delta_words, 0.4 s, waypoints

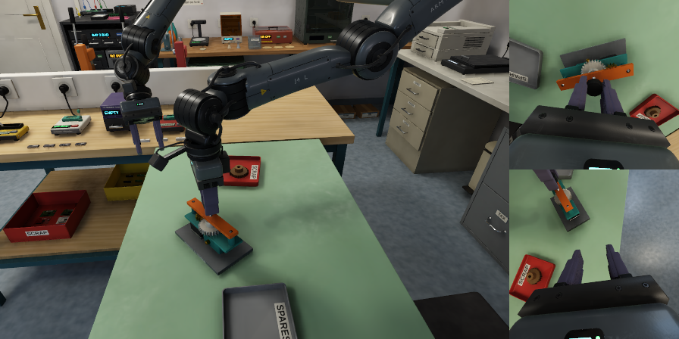R -271 385 701, 25 76 -60, -92 0 -38, 44. L -100 422 518, 0 100 0, -32 0 95, 28. Base. Camera 1401, -1 54 84, 100 1 0

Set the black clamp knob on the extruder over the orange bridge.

R right 0 L left 1 down 8 tipaway 0 close 27 B500500500
